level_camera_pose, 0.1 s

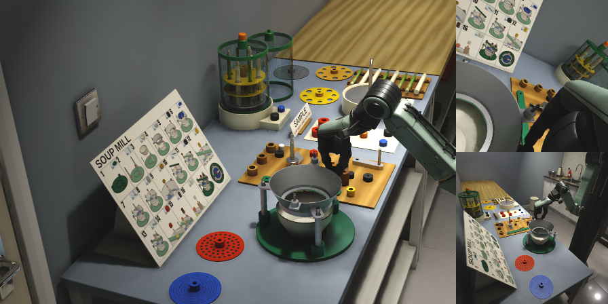R 209 911 1518, -1 100 4, -57 -4 82, 6, tips 20 37 148, 21 71 150, 8 54 78, -14 50 70. Base. Camera 1059, -3 49 87, 100 6 0
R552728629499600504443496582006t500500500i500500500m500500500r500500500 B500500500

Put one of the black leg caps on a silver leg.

R552728629499600504443496582000t500501500i500498499
